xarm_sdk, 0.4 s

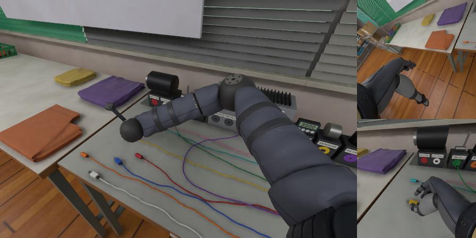R 679 -94 842, 53 37 -77, 57 -82 0, 14, tips 15 26 125, 15 66 125, 6 44 74, -10 40 66, -21 39 60. L 389 478 1223, 0 0 -100, -100 0 0, 96, tips 15 12 123, 21 -106 124, 4 -106 125, -13 -107 122, -28 -104 102. Base. Head -28 38. Camera 126 -40 1305, 69 -37 -62, -47 -88 0
right.set_servo_cartesian([679.1, -93.5, 842.1, 179.9, -40.0, 35.2])
right.set_gripper_position(120)
right.move_thumb(14.7, 26.5, 124.5)
right.move_index(15.4, 66.2, 125.4)
right.move_middle(6.4, 43.8, 74.5)
right.move_ring(-9.8, 39.9, 65.7)
right.move_little(-21.5, 38.5, 59.9)
left.set_servo_cartesian([389.2, 478.3, 1223.0, 180.0, 0.0, -90.0])
left.set_gripper_position(850)
left.move_thumb(15.0, 12.0, 123.1)
left.move_index(21.1, -105.7, 124.2)
left.move_middle(4.0, -106.2, 125.3)
left.move_ring(-12.6, -106.9, 121.5)
left.move_little(-28.1, -104.4, 102.2)
base.move(0.0, 0.0, 0.0)
head.move(-28.0, 38.1)

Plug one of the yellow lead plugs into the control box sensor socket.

right.set_servo_cartesian([678.5, -95.0, 833.0, 179.9, -40.0, 35.2])
right.set_gripper_position(118)
right.move_thumb(14.8, 26.4, 124.5)
right.move_index(14.4, 66.1, 125.4)
right.move_middle(6.3, 43.0, 73.5)
right.move_little(-21.3, 38.5, 59.9)
left.set_servo_cartesian([389.1, 478.0, 1223.2, 180.0, 0.0, -90.0])
base.move(0.1, 0.0, 0.0)
head.move(-27.9, 38.2)
